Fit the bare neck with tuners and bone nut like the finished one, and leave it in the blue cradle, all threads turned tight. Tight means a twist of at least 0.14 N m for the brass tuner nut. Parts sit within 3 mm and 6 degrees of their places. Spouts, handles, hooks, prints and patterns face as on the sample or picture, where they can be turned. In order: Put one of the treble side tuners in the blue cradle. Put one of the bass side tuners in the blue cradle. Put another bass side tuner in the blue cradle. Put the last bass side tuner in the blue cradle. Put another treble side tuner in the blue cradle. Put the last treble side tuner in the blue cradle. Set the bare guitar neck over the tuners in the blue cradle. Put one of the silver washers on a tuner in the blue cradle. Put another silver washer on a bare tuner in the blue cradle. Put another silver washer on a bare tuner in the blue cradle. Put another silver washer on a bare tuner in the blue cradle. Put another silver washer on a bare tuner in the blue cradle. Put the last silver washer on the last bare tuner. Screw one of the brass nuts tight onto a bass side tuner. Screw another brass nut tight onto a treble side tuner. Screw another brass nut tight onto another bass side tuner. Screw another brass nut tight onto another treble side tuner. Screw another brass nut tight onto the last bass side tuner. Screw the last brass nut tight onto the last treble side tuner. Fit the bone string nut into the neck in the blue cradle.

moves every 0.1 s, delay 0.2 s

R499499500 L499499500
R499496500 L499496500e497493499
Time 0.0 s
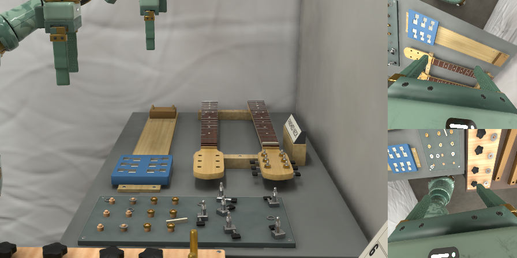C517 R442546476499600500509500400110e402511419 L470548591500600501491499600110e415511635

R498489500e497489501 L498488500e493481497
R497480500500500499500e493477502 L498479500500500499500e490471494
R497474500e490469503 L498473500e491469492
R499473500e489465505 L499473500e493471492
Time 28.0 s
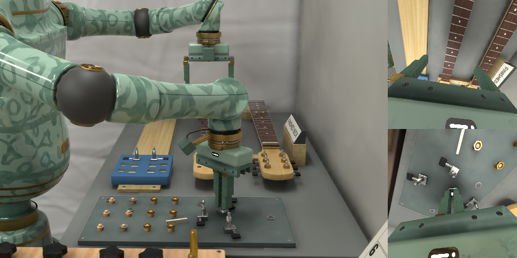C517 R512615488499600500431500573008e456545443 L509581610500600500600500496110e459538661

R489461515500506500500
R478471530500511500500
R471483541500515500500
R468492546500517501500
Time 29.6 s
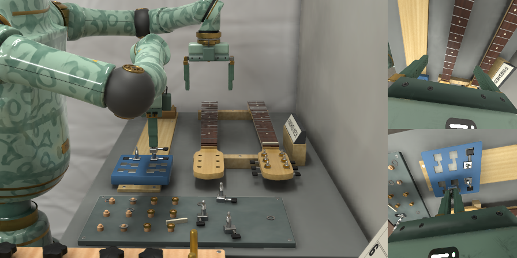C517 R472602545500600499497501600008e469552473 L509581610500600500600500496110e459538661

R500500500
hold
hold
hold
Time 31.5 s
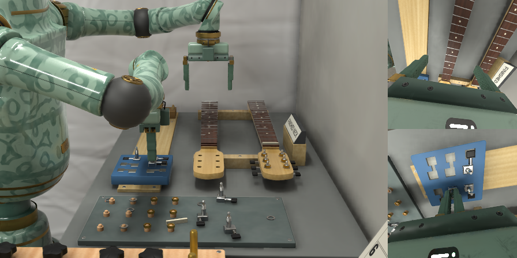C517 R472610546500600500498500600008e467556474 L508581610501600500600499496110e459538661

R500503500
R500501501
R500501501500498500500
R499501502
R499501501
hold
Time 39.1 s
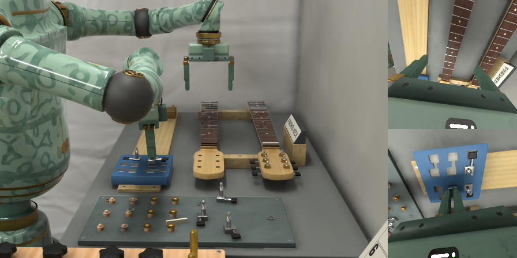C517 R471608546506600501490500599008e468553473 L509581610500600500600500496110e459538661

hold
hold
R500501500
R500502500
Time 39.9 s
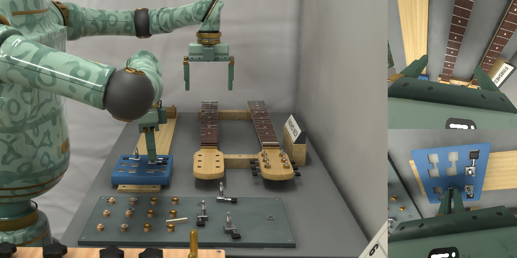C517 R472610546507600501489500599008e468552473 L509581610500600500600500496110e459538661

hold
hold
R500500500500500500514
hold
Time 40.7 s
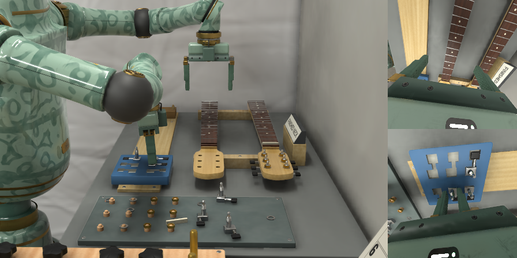C517 R472611546507600501489500599022e468553473 L509581610500600500600500496110e459538661

R501469496500502500508
R509474480501508501500
R519488464501515501500
R525498453501519501500
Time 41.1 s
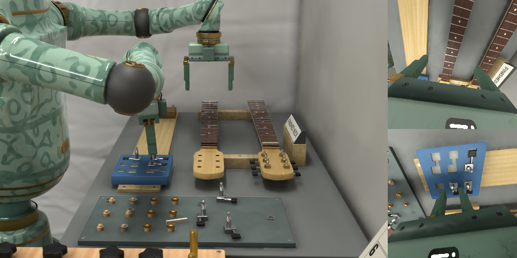C517 R472603545507600501491500600030e469549472 L509581610500600500600500496110e459538661

R526501452501520502500
R525501453501519502500
R525501453500519501500
R525502453500520501500
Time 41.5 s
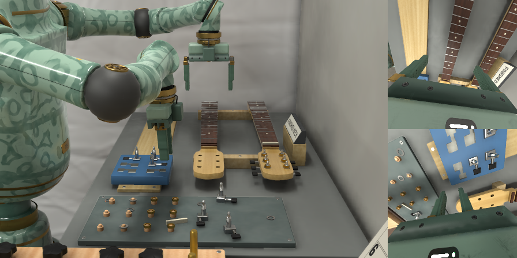C517 R483602526505600501518498598030e464548457 L509581610500600500600500496110e459538661

R525502453500520501500
R526501453501519501500
R526501453500519501500
R525501453500520501500
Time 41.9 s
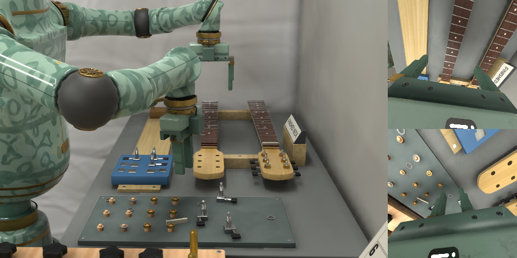C517 R493603506503600501545498590030e456547444 L509581610500600500600500496110e459538661

R525501453500520501500
R525502453500519501500
R525502454500519501500
R523503458500517501500
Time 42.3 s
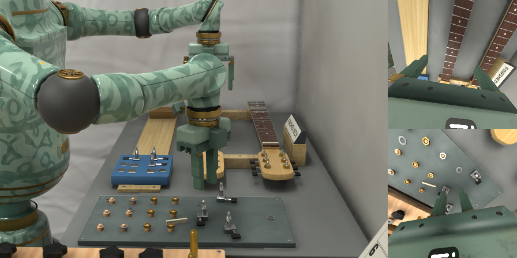C517 R504604487501600501568499573030e451546437 L509581610500600500600500496110e459538661

R519505465499514501500
R511504479499509500500
hold
hold
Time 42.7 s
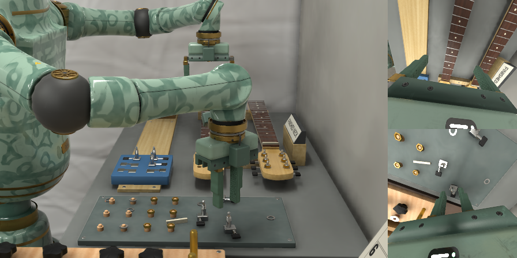C517 R513606470499600500583500556030e449546435 L509581610500600500600500496110e459538661

hold
hold
hold
hold
R499499501
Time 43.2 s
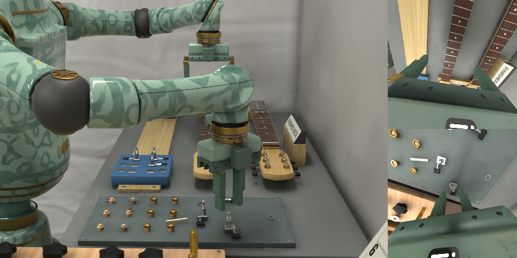C517 R513606470500600500584500555030e449546435 L509581610500600500600500496110e459538661

hold
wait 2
R500507500
R500515500
R500520501
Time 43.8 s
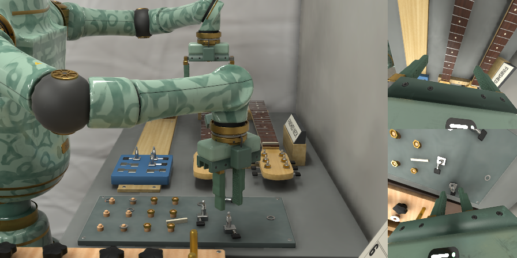C517 R513606470500600500584500555030e449546435 L509581610500600500600500496110e459538661

R500519501
R500513500
R499507499
hold
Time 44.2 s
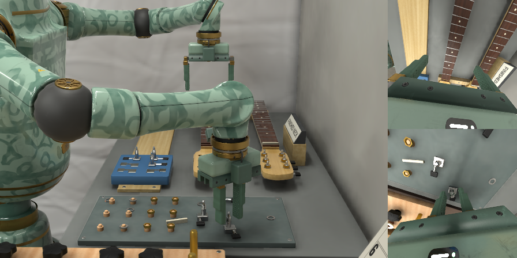C517 R513614470500600500584500555030e449550437 L509581610500600500600500496110e459538661

hold
hold
R500499500500500500470
hold
hold
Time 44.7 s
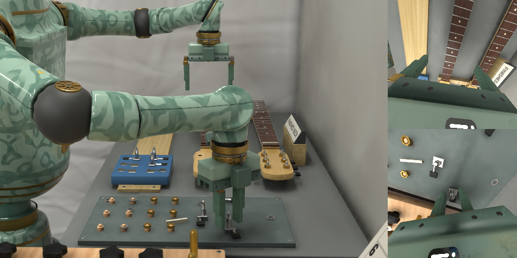C517 R513615470500600500584500555030e449551437 L509581610500600500600500496110e459538661

hold
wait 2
R499482500
R498466502500499500500
R492462511500493500500
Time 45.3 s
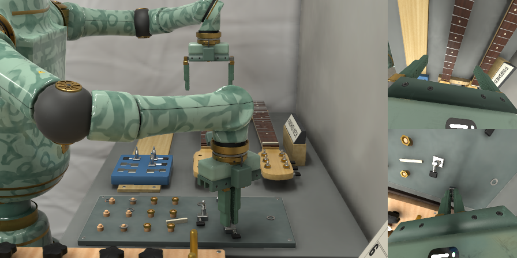C517 R513615470500600500584500555008e449551437 L509581610500600500600500496110e459538661

R485471522500487500500
R482483529500483500500
R480492531500481501500
R479498532500480501500
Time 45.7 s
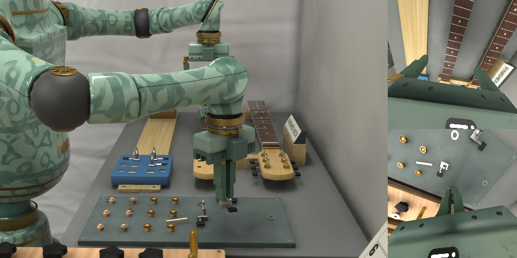C517 R510602474501600500578500563008e449544435 L509581610500600500600500496110e459538661

R479498532500480500500
R479498532500481500500
R479498532501481501500
R480498532501481501500
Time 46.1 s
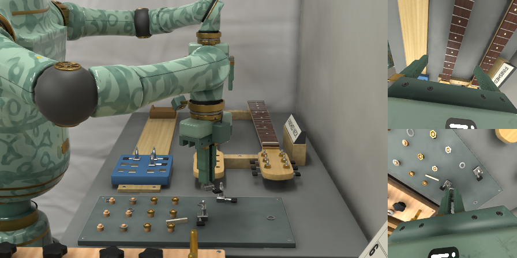C517 R502600487500600500558500582008e451543436 L509581610500600500600500496110e459538661

R480499532500481500500
R479498532500481500500
R479498532500481500500
R479498532500481500500
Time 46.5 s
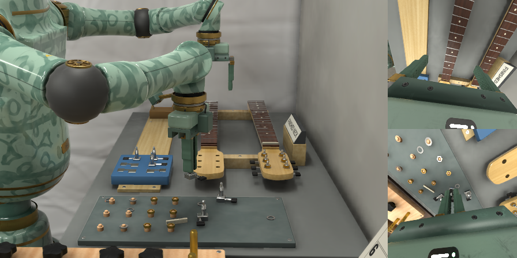C517 R494599501500600500533500594008e454543440 L509581610500600500600500496110e459538661

R479498532500481500500
R479498532500480501500
R479498531500480501500
R480498531501481500500
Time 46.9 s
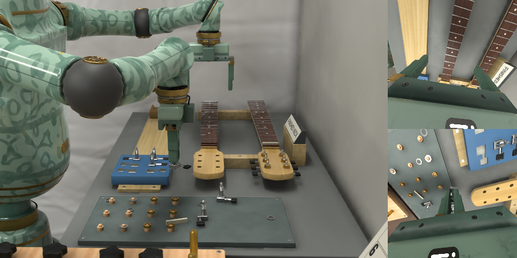C517 R485598514500600500506500600008e459543447 L509581610500600500600500496110e459538661

R480499532501481500500
R480503532500481500500
R481510529500482500500
R487520520501488500500e504516517
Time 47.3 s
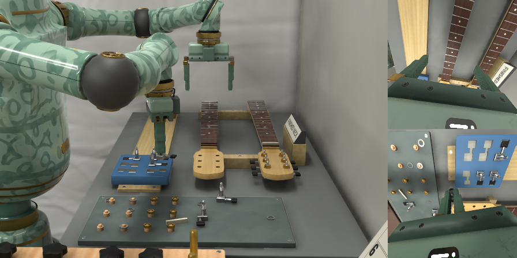C517 R477598527500600500478500597008e464542456 L509581610500600500600500496110e459538661

R493526510501494500500
R497519503
hold
hold
